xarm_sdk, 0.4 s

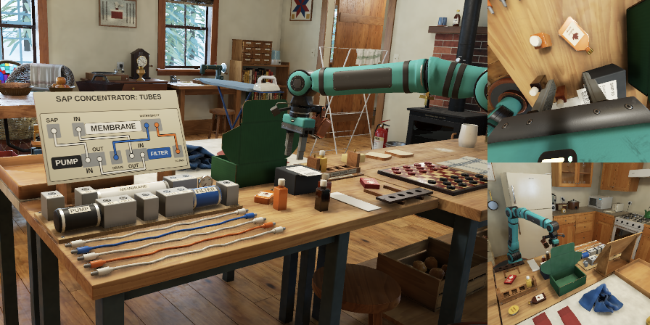R 507 -549 158, 6 1 -100, 20 -98 0, 52. Base. Camera 1195 840 495, -34 -91 -24, -94 34 5
arm.set_servo_cartesian([506.9, -549.0, 157.5, 179.7, -3.7, 11.3])
arm.set_gripper_position(404)
base.move(0.0, 0.0, 0.0)

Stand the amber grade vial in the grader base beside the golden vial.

arm.set_servo_cartesian([573.3, -482.4, 133.3, 179.7, -0.1, 9.7])
base.move(-0.1, -0.3, 0.0)
